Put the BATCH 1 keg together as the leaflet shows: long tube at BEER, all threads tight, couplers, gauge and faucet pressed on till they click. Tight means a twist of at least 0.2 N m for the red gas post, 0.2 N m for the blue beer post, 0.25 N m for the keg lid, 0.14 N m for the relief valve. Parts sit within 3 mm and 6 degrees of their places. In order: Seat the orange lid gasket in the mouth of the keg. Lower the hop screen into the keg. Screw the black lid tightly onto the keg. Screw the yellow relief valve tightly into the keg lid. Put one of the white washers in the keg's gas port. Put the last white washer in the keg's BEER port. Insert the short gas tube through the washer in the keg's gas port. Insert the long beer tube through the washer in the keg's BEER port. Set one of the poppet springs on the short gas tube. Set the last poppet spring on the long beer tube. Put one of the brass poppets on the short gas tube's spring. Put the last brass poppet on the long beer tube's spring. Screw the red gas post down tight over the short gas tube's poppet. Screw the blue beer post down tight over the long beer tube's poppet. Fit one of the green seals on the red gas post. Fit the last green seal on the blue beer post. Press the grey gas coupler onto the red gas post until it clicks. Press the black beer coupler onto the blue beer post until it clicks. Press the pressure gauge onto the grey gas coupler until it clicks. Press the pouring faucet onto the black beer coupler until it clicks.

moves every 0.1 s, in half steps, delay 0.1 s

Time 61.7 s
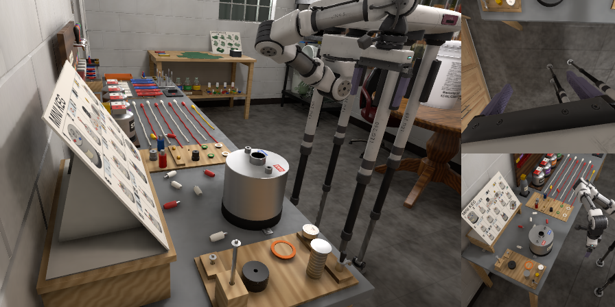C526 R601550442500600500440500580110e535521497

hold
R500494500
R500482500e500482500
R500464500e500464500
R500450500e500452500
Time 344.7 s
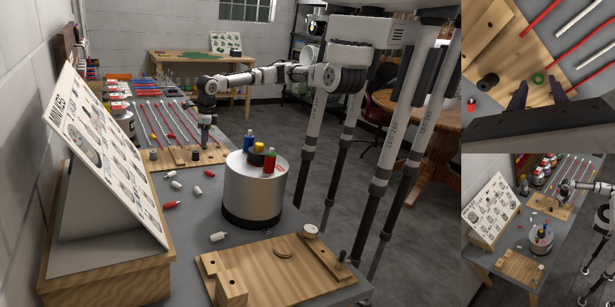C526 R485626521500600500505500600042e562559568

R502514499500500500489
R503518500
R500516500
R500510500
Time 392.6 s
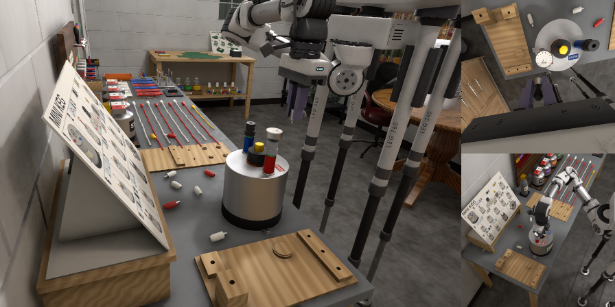C526 R539555411500600499461501592016e509515495

R434518589e527510611
R437530583e534508603
R444538575e529524589
R461540552
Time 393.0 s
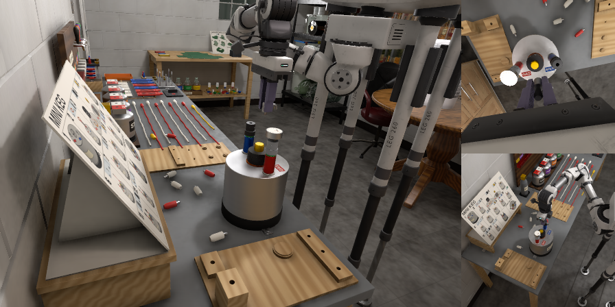C526 R524559431500600499461501592016e515520522

R478534530
R491520511
hold
hold
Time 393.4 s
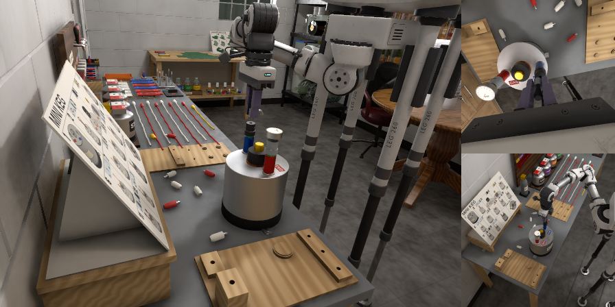C526 R520565437500600499461501592016e516524526

hold
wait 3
R501504504
R501508507
R500510506
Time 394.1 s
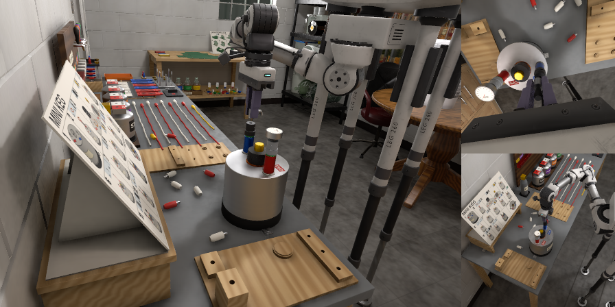C526 R520565437500600499461501592016e516524526

R500508503
R500508500
R500510500
R500512500
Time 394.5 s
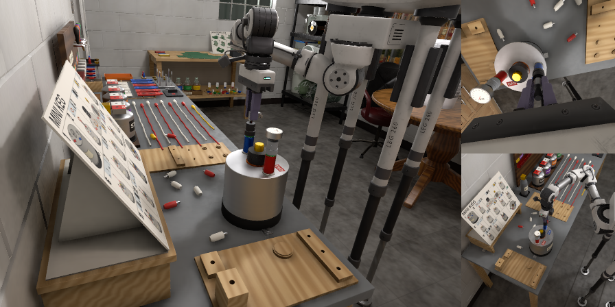C526 R520567438500600499461501592016e517526527

R500512500
R500508500
hold
hold
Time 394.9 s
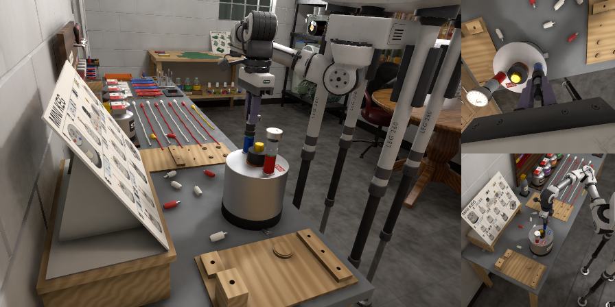C526 R520569438500600499461501592016e516527527

R500510500
R500518500
R500526500
R500530500
R502530499
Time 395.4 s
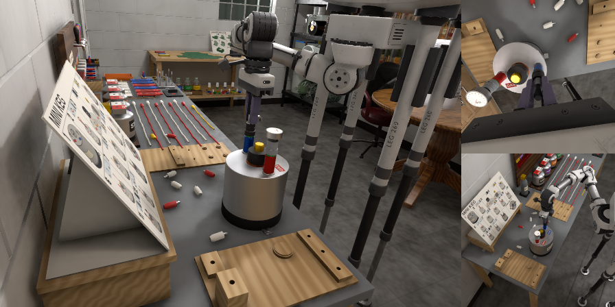C526 R520570438500600499461501592016e516527528

hold
hold
R502528499
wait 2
R502520499
R502510499
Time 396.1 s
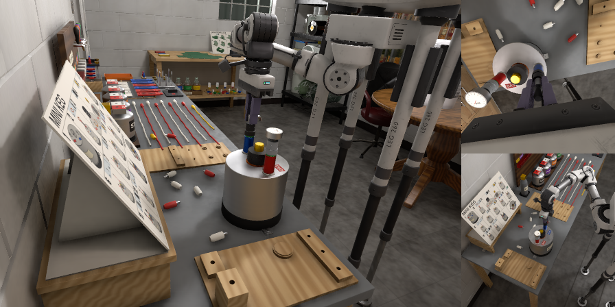C526 R520570438499600499461500592016e516527527

R502502499
R502496499
hold
R502494499
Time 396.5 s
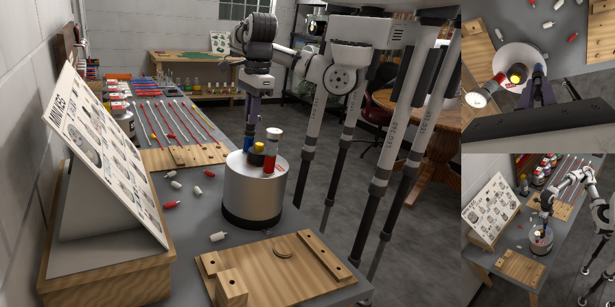C526 R520570438500600500461500592016e516527527

hold
hold
R502494499500498500511
hold
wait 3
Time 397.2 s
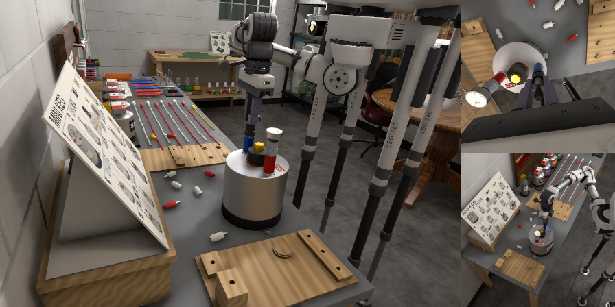C526 R520569438500600500461500592027e516527527

hold
hold
hold
R500484500e504484502
R498462501500502500540
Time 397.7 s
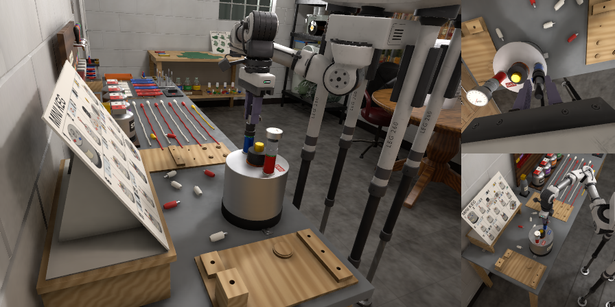C526 R520569438500600500460500592027e516527527

R498432501500502500540e509458495
R500412500500500500540e521426497
R502402499500500500540e526418493
R500404500502500499530e521436490
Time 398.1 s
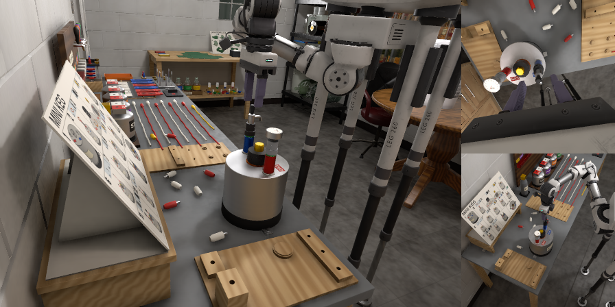C526 R520554438500600500461500592057e518518527

R500426500e511462488
R499450498
R500476500
R500490500
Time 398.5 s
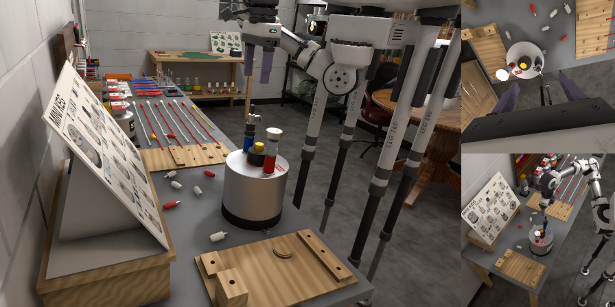C526 R520540438501600500461500592080e522508525

hold
hold
R500502500
hold
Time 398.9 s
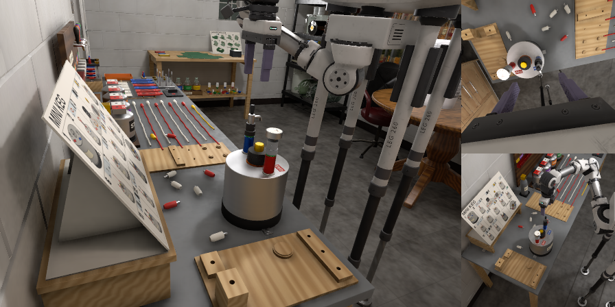C526 R520540438500600500461500592080e522507525

hold
hold
hold
hold
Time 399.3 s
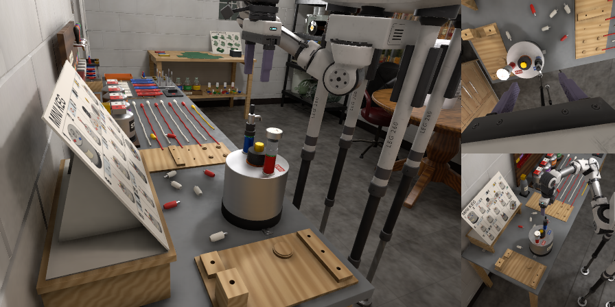C526 R520540438500600500461500592080e522507525

done
